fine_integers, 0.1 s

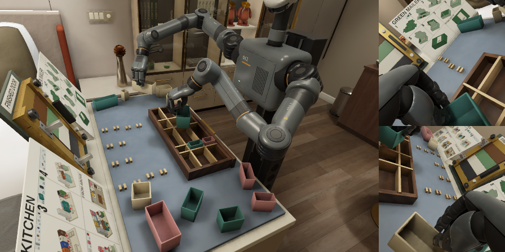R 519 -367 139, 1 2 -100, 62 78 2, 0, tips 17 41 124, 24 56 125, 6 54 125, -14 43 56. L 469 -41 143, 0 -2 -100, -92 39 -1, 0, tips 16 -39 123, 24 -53 125, 6 -54 124, -13 -42 57. Base. Camera 826 705 632, -41 -72 -56, -89 45 7
51852,-36737,13946,10338,29595,305,0,1697,4054,12364,2427,5574,12474,560,5374,12473,-1356,4278,5617,46913,-4059,14296,17271,-26120,325,0,1641,-3894,12311,2402,-5320,12503,560,-5378,12378,-1346,-4196,5726,0,0,0

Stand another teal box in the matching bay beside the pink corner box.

51803,-36713,13988,10335,29601,322,0,1897,5672,11790,2330,4707,12158,560,4619,12098,-1345,4282,5608,47133,-9391,14380,19277,-24698,333,0,1858,-5369,11773,2305,-4447,12173,560,-4899,12098,-1323,-4119,5774,-1,0,-2
